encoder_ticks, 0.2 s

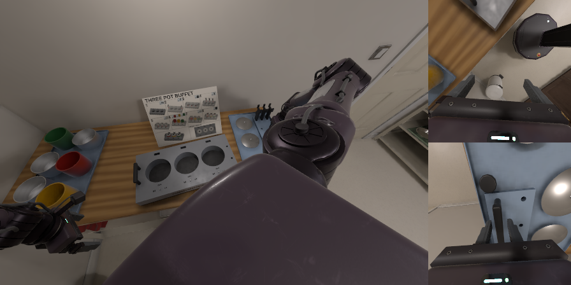R joints 70 91 -139 58 -13 24 -58, 195 -764 62, 16 -13 -98, 64 76 0, 34. L joints 109 42 -127 111 -62 5 -113, 435 193 215, 0 -1 -100, -100 -1 0, 110. Torso joints 922. Base. Head -49 55. Camera 101 -58 762, 37 -43 -82, -76 -65 0
2849,3085,466,2712,1900,2319,1384,34,3290,2523,600,3315,1342,2104,758,110,922,0,0,2048,1486,2675

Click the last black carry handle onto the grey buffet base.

2850,3086,468,2711,1897,2319,1381,0,3290,2523,600,3315,1342,2104,758,110,922,0,0,2048,1487,2675
